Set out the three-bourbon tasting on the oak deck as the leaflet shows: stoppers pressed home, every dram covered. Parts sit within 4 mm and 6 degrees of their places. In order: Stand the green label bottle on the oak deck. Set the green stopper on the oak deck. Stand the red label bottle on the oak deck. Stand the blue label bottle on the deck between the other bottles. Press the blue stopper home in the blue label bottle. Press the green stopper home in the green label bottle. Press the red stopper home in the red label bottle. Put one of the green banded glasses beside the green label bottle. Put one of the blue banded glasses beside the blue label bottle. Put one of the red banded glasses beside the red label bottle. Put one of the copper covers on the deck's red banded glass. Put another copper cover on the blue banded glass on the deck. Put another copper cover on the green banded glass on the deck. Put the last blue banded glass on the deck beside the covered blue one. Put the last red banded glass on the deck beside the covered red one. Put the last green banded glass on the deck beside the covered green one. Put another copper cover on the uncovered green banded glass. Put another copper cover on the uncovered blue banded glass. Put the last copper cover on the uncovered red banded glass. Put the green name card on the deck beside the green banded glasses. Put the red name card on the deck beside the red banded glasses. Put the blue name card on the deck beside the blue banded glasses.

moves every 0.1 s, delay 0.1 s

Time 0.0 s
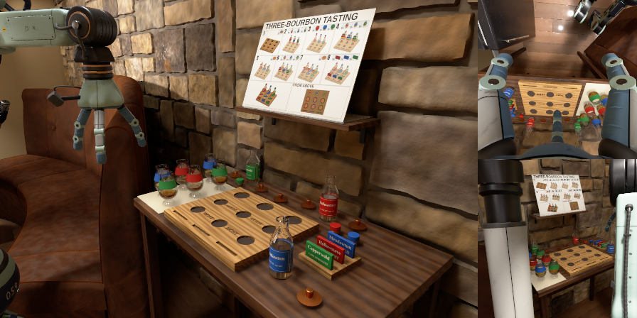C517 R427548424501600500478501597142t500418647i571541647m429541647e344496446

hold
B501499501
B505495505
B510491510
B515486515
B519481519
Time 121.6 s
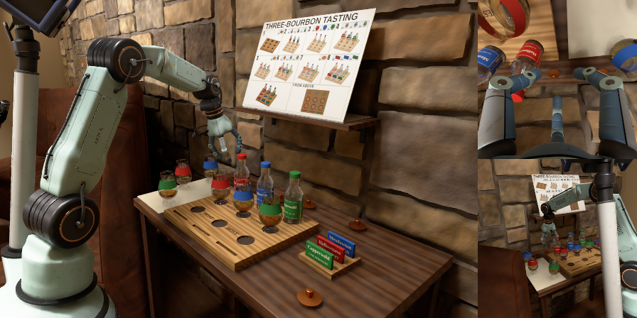C517 R492584528529595514503484599057t500464646i532518647m468518646e430503448

R505505509508517498500
R505504509508516499500
R506504508508516499500
R507505508508516499500
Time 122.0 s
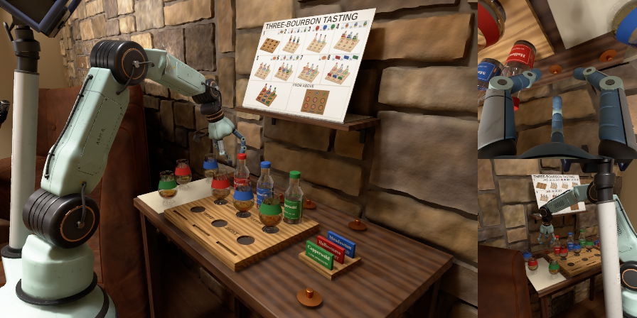C517 R494585533535592517527473592057t500464646i532518647m468518646e431504450

R506505507509516500500
R506504507509516500500
R507505507509516500500
R507505507509516500500
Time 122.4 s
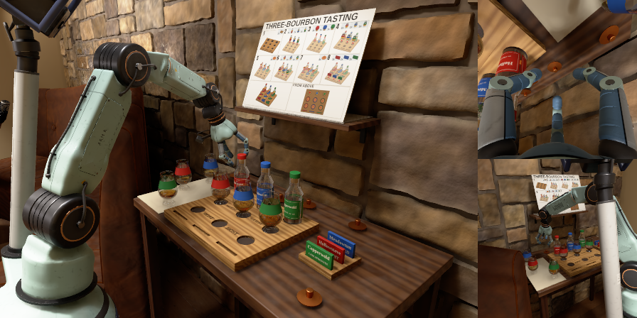C517 R497587536540590520548462579057t500464646i532518647m468518646e432506452

R507505507509516500500
R507505506509516501500
R507506506509516501500
R508506506509515501500
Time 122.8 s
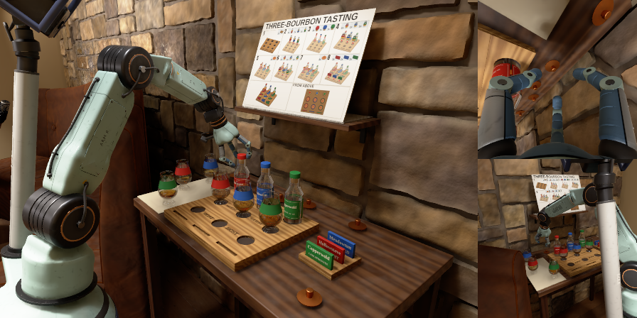C517 R501590539544587521566453558057t500464646i532518647m468518646e433507455

R508506506509515501500
R508506505509515502500
R508506504509516502500
R508506504509516502500
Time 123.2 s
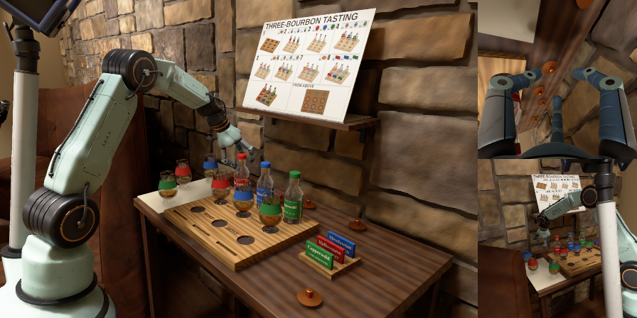C517 R504592541546586523579448534057t500464646i532518647m468518646e435509457

R508507504510515502500
R508508503510515503500
R508508502509515503500
R509508501509516503500
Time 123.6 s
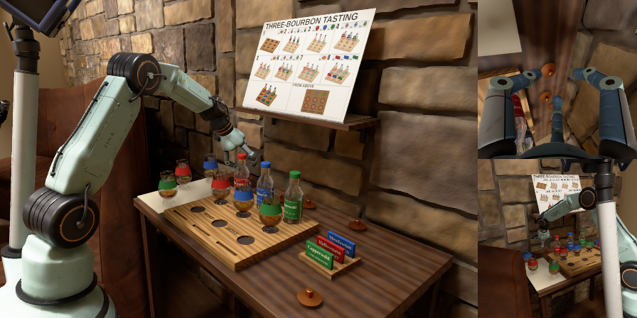C517 R508596543548584524586449507057t500464646i532518647m468518646e437511459

R509507500509515503500
R509508500508515503500
R509509500508516504500
R508510499509516504500
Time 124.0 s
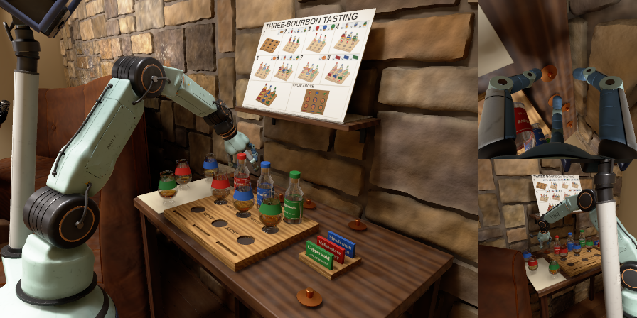C517 R512599543550584523587454480057t500464646i532518647m468518646e439514461

R509510497509516504500
R509511495508515504500
R508511494508515504500
R508511494508515504500
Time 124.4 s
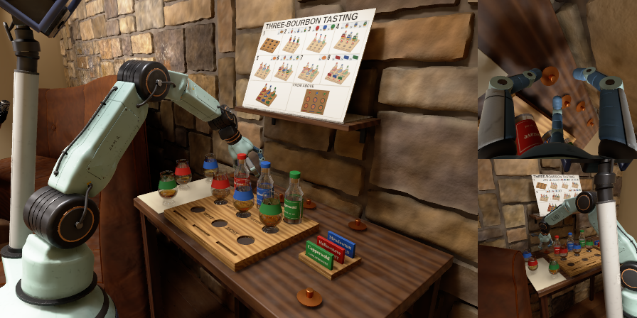C517 R516604542549584522581464454057t500464646i532518647m468518646e441516462

R507511494507513503500
R505509495504510502500
R503506498502506502500
hold
